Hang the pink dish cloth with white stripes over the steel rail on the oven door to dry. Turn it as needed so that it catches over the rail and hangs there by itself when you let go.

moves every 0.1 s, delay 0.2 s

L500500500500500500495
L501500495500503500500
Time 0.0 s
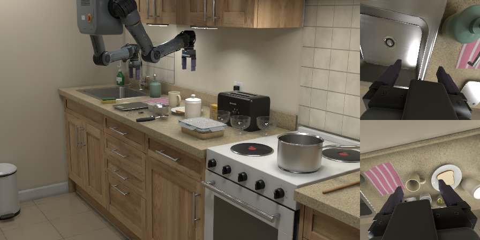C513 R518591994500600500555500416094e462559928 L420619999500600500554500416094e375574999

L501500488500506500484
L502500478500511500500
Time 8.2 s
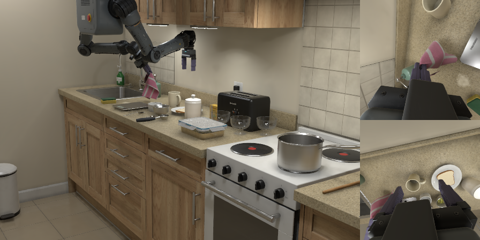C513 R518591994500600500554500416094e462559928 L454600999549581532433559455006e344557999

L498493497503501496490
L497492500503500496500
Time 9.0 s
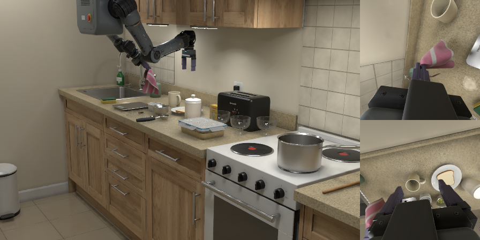C513 R518591994500600500554500416094e462559928 L453593999560571538441570461002e369523999

hold
hold
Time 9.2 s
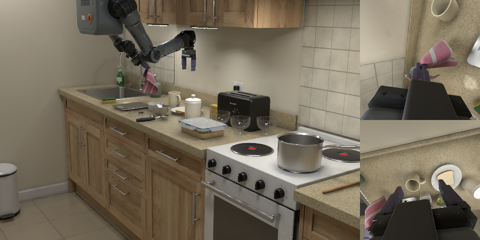C513 R518591994500600500554500416094e462559928 L452593999560571538441571461002e372520999

hold
hold
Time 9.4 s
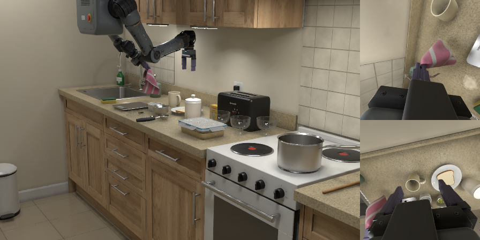C513 R518591994500600500554500416094e462559928 L451593999559571538441571461002e371521999

hold
hold
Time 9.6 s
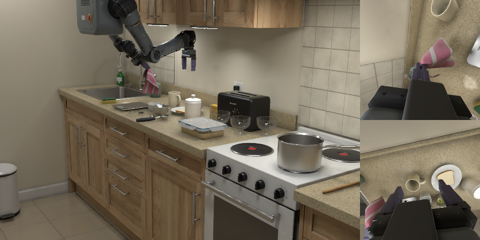C513 R518591994500600500554500416094e462559928 L452593999559571538441571461002e371521999

B499500500
B493500500
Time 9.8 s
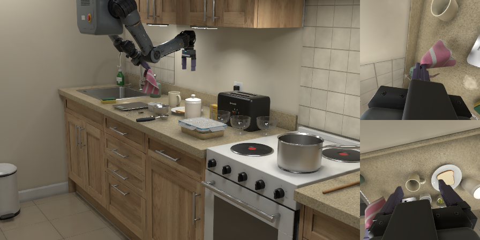C513 R518591994500600500554500416094e462559928 L452593999559571538441571461002e371521999

B484500500
B473500500
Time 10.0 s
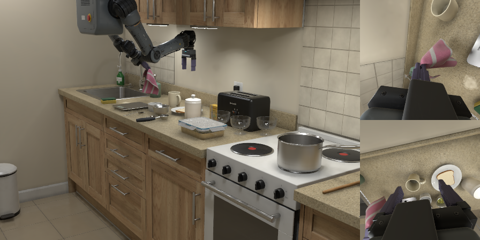C513 R518591994500600500554500416094e462559928 L452593999559571538441571461002e371521999

B463500500
B454500500
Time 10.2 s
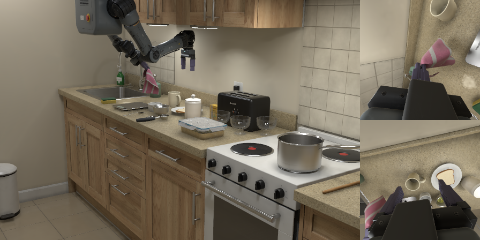C513 R516590993500600500554500416094e459559926 L449593999559571538441571461002e368521999

B447500500
B442500500
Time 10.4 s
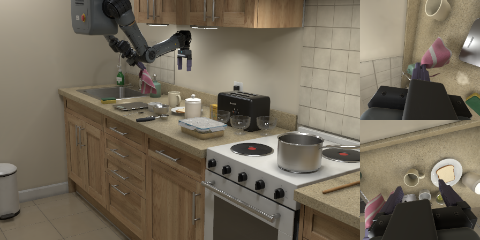C513 R509591988500600500554500416094e453559922 L443593999559571538441571461002e362521999

B437500500
B434500500
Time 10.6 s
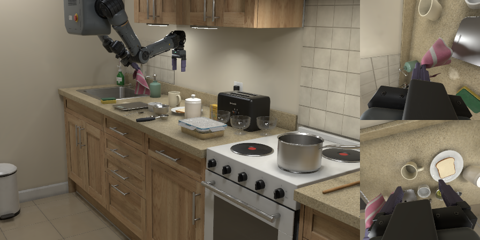C513 R500591982500600500554500416094e443559915 L433593999559571538441571461002e352521999

B433500500
B434500500
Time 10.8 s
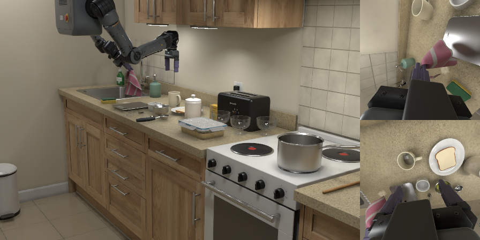C513 R488591975500600500554500416094e431559908 L421593999559571538441571461002e341521999

B436500500
B440500500
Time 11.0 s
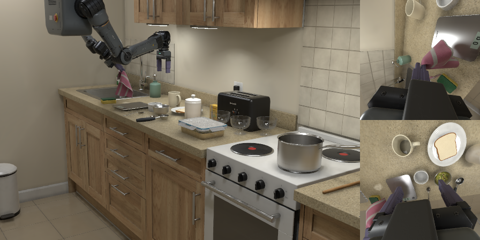C513 R475591966500600500554500416094e419559900 L408593995559571538441571461002e328521999

B446500500
L501499501 B452500500
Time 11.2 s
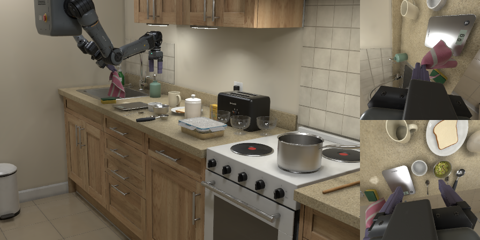C513 R463591958500600500554500416094e407559892 L396593987559571538441571461002e316521999

B459500500
B469500500
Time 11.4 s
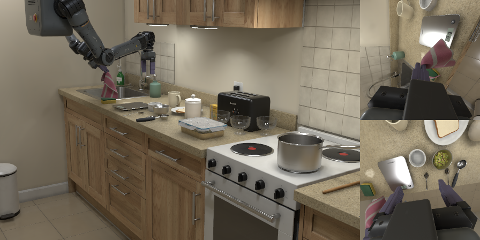C513 R453591952500600500554500416094e396559885 L386593980559571538441571461002e306521999

B479500500
B489500500
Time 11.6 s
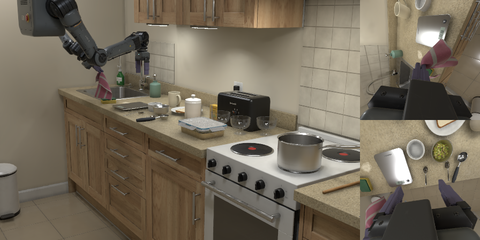C513 R445591946500600500554500416094e388559880 L378593975559571538441571461002e298521999

B495497500
B492489500
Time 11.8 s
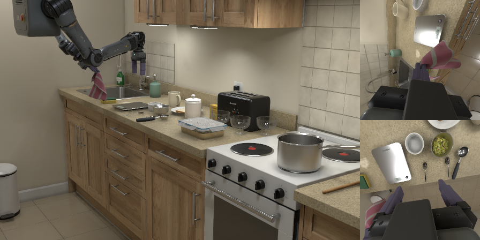C513 R441591944500600500554500416094e384559877 L374593972559571538441571461002e294520999

B484479500
B476468500
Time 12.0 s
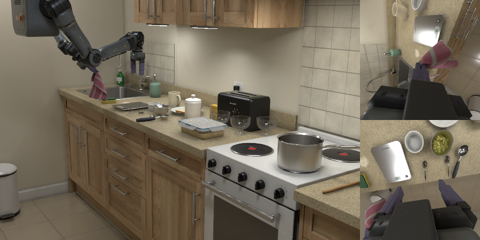C513 R440591943500600500554500416094e383559876 L373593972559571538441571461002e293520999

B469460500
B465455500
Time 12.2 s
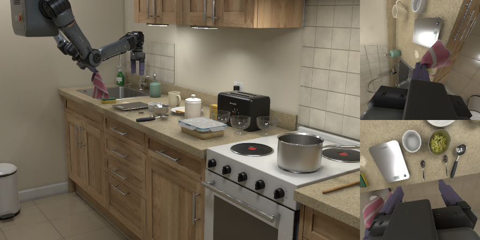C513 R440591938500600500554500416094e383559871 L373593967559571538441571461002e292521999

B463452500
B464453500
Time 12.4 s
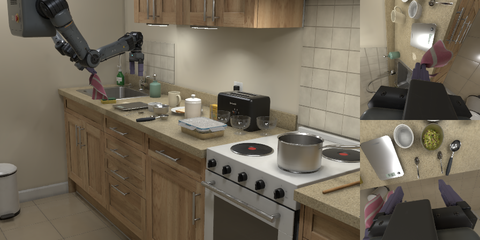C513 R439591927500600500554500416094e382559860 L372593956559571538441571461002e292521999

B467457500
B472463500
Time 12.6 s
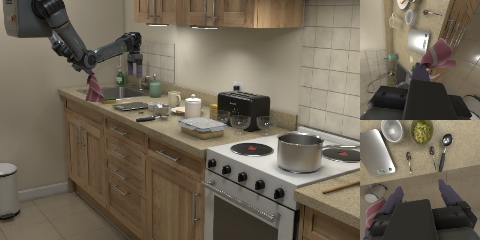C513 R438591914500600500554500416094e381559847 L371593942559571538441571461002e291521989

B478472500
B486482500
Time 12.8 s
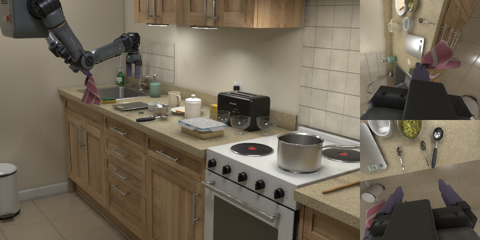C513 R437591901500600500554500416094e380559835 L370593929559571538441571461002e290521976

hold
B500498500
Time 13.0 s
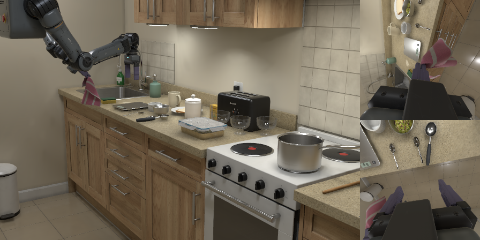C513 R436591892500600500554500416094e380559826 L370593921559571538441571461002e289521968

B501495500
B500490500
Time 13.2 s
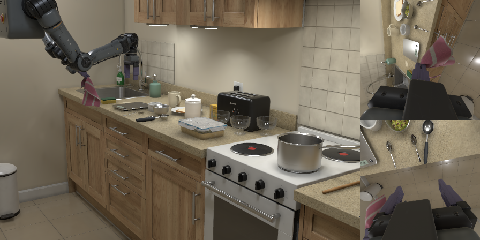C513 R436591890500600500554500416094e379559823 L369593918559571538441571461002e289521965

B500485500
B500481500
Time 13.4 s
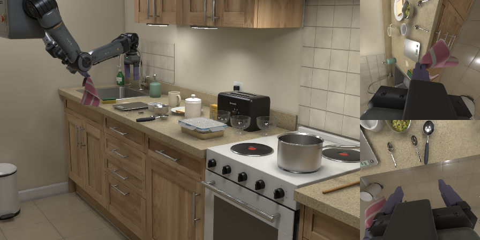C513 R436591890500600500555500416094e380559823 L370593919559571538441571461002e289521965

B500477500
B500474500
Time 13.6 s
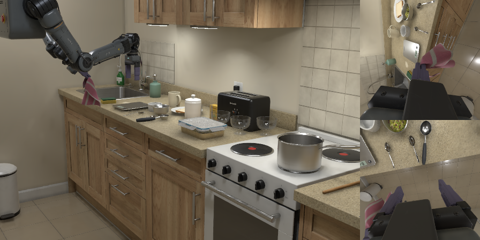C513 R438591887500600500554500416094e382559821 L371593916559571538441571461002e291521962

B500470500
B500466500
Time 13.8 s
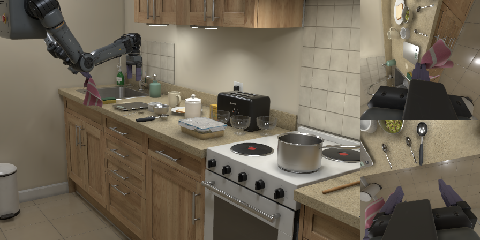C513 R441591883500600500554500416094e384559817 L374593912559571538441571461002e294521958

B500462500
B500459500
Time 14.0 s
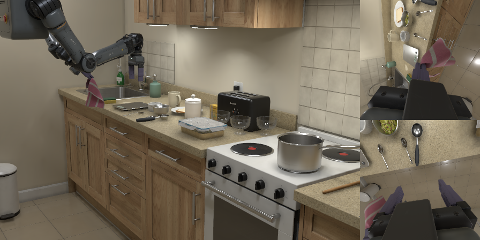C513 R444591878500600500554500416094e388559811 L378593906559571538441571461002e297521953

B500456500
B500453500
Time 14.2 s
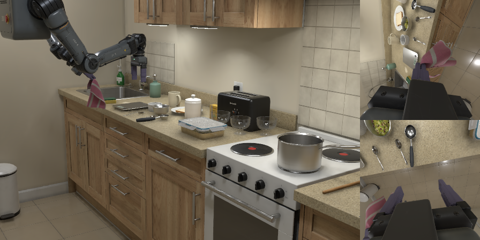C513 R449591871500600500554500416094e393559804 L382593899559571538441571461002e302521946

B500449500
B500446500
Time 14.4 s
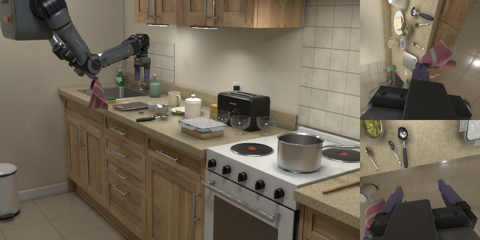C513 R454591863500600500554500416094e398559796 L387593891559571538441571461002e307521938

B500443500
B500441500
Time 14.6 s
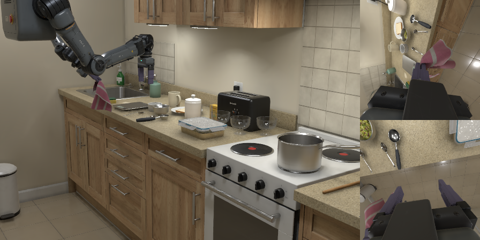C513 R460591853500600500554500416094e404559787 L393593882559571538441571461002e313521929

B500438500
B500436500
